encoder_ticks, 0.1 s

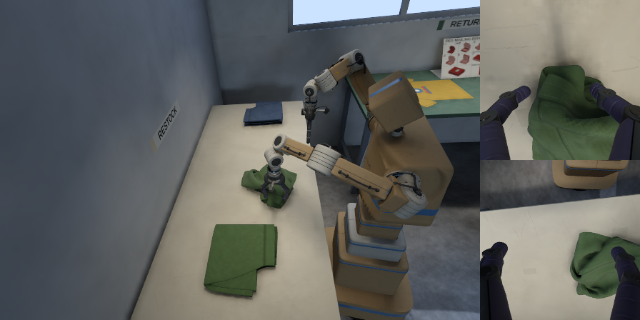R joints 153 16 -122 99 -70 54 77, 366 -184 1032, 0 0 -100, 0 100 0, 126, tips 0 -74 146, 0 74 147. L joints 120 -5 -129 59 -67 43 -27, 496 128 875, 0 0 -100, 100 0 0, 74, tips 0 46 146, 0 -45 147. Torso joints 376. Base. Camera 351 953 1790, 26 -73 -63, -96 -24 -11
3790,2225,661,3175,1252,2659,2921,126,0,-74,146,0,74,147,3412,1996,578,2716,1281,2536,1738,74,0,46,146,0,-45,147,376,0,0,2048

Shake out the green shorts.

3790,2225,661,3175,1252,2659,2921,126,0,-74,146,0,74,147,3363,2000,589,2725,1306,2481,1761,75,0,46,146,0,-46,147,376,0,0,2048
